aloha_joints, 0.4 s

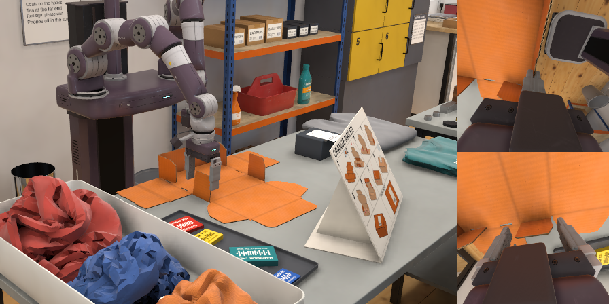R joints -6 51 17 71 0 41 -82, 543 -135 56, 0 0 -100, 100 -3 0, 94. L joints -31 28 25 110 -2 16 -60, 353 18 72, 2 0 -100, -100 4 -2, 3. Torso joints 713. Base. Camera 1691 -1250 731, -64 68 -34, 72 69 3
[-0.535, 0.488, 0.439, 1.917, -0.034, 0.281, -1.040, 0.03, -0.111, 0.887, 0.302, 1.245, 0.001, 0.710, -1.431, 1.00, 0.713, 0.000, 0.000, 0.000]

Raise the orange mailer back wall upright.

[-0.533, 0.502, 0.444, 1.909, -0.029, 0.276, -1.045, 0.00, -0.117, 0.846, 0.342, 1.307, 0.001, 0.645, -1.425, 1.00, 0.712, 0.000, 0.000, 0.000]
